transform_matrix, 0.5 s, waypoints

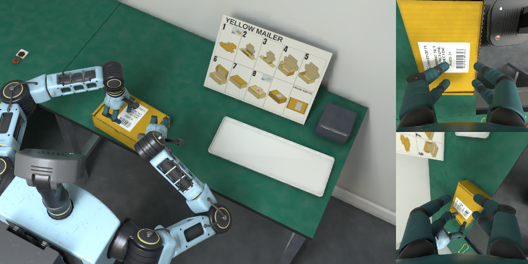R 472 -62 220, 64 22 -74, -70 -24 -67, 39, tips 18 -28 131, 19 28 131, -19 28 131, -19 -28 131. L 520 129 127, 0 -1 -100, -99 11 0, 42, tips 19 28 131, 19 -30 131, -19 -31 131, -19 27 131. Base. Camera -283 -517 1692, 47 20 -86, 45 -89 4
right matrix: 0.327 -0.699 0.635 0.472 -0.945 -0.243 0.219 -0.062 0.001 -0.672 -0.740 0.220; gripper: 0.039; thumb: 0.018 -0.028 0.131; index: 0.019 0.028 0.131; middle: -0.019 0.028 0.131; ring: -0.019 -0.028 0.131
left matrix: -0.114 -0.994 -0.002 0.520 -0.994 0.114 -0.005 0.129 0.005 0.001 -1.000 0.127; gripper: 0.042; thumb: 0.019 0.028 0.131; index: 0.019 -0.030 0.131; middle: -0.019 -0.031 0.131; ring: -0.019 0.027 0.131
base: 0.000 0.000 0.000

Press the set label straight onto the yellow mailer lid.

right matrix: 0.327 -0.700 0.635 0.472 -0.945 -0.244 0.218 -0.061 0.002 -0.672 -0.741 0.220
left matrix: -0.114 -0.993 -0.006 0.533 -0.993 0.114 -0.004 0.250 0.004 0.005 -1.000 0.198; gripper: 0.041; thumb: 0.019 0.029 0.131; index: 0.019 -0.029 0.131; middle: -0.019 -0.029 0.131; ring: -0.019 0.028 0.130
